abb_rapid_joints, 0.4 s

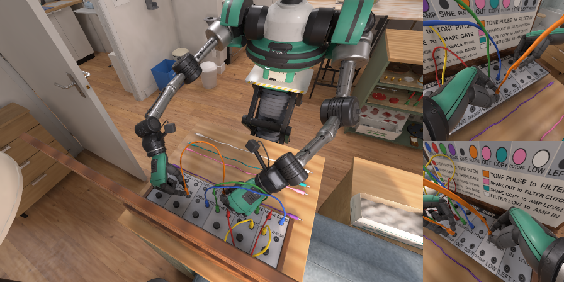R joints 68 22 -56 44 90 -54 7, 676 -108 97, -17 57 -80, 98 18 -7, 0, tips 12 37 124, 16 57 125, 7 45 63, -10 43 57, -22 41 52. L joints 53 10 -29 58 58 -64 17, 632 14 87, -22 -59 -78, -97 23 10, 0, tips 14 -36 125, 17 -55 126, 7 -45 63, -10 -43 56, -22 -42 51. Torso joints 337. Base. Camera 877 145 635, -57 -37 -73, -46 88 -8
T_ROB_R: MoveAbsJ [68.5,22.4,-56.1,43.7,90.1,-53.7,7.0], vmax, fine, tool0;
T_ROB_R: g_MoveTo 0.0;
T_ROB_R: Set_thumb [12.2,37.1,124.3];
T_ROB_R: Set_index [15.9,57.2,125.5];
T_ROB_R: Set_middle [6.6,44.6,63.4];
T_ROB_R: Set_ring [-10.3,42.6,56.6];
T_ROB_R: Set_little [-21.7,41.5,51.5];
T_ROB_L: MoveAbsJ [52.5,9.9,-29.3,58.4,57.9,-63.6,16.5], vmax, fine, tool0;
T_ROB_L: g_MoveTo 0.0;
T_ROB_L: Set_thumb [13.9,-36.0,124.7];
T_ROB_L: Set_index [16.9,-55.3,125.6];
T_ROB_L: Set_middle [6.8,-44.7,62.9];
T_ROB_L: Set_ring [-10.1,-42.5,56.0];
T_ROB_L: Set_little [-22.2,-41.8,51.2];
Set_torso [336.6];
Set_base [0.0,0.0,0.0];

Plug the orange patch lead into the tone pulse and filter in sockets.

T_ROB_R: MoveAbsJ [68.5,22.3,-56.1,43.5,90.2,-53.7,6.9], vmax, fine, tool0;
T_ROB_R: Set_thumb [13.5,43.4,122.8];
T_ROB_R: Set_index [16.8,50.8,123.5];
T_ROB_R: Set_middle [6.6,44.1,65.5];
T_ROB_R: Set_ring [-10.4,41.7,58.2];
T_ROB_R: Set_little [-20.9,40.8,53.2];
T_ROB_L: MoveAbsJ [52.5,9.8,-29.3,58.2,58.0,-63.6,16.4], vmax, fine, tool0;
T_ROB_L: Set_thumb [16.1,-49.4,120.5];
T_ROB_L: Set_index [18.3,-43.3,121.3];
T_ROB_L: Set_middle [6.8,-44.6,63.3];
T_ROB_L: Set_ring [-10.2,-42.6,55.6];
T_ROB_L: Set_little [-21.6,-41.7,51.9];
Set_base [0.0,-0.2,0.0];
